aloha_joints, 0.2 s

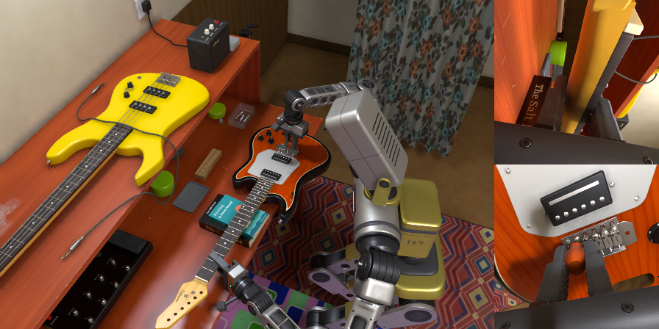R joints 25 88 -12 123 -83 99 152, 323 -368 101, 2 5 -100, 88 -47 -1, 17. L joints 18 51 -34 114 -136 6 94, 518 145 85, 78 -63 -1, -3 -5 100, 22. Torso joints 222. Base. Camera 263 916 1368, 12 -67 -73, -99 -15 -3
[0.305, 0.893, -0.593, 1.986, -2.371, 0.102, 1.647, 0.20, 0.432, 1.539, -0.217, 2.142, -1.445, 1.723, 2.656, 0.16, 0.222, 0.000, 0.000, 0.000]

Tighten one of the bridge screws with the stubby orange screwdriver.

[0.303, 0.893, -0.600, 1.979, -2.369, 0.092, 1.647, 0.00, 0.440, 1.524, -0.209, 2.138, -1.446, 1.745, 2.143, 0.00, 0.222, 0.000, 0.000, 0.000]
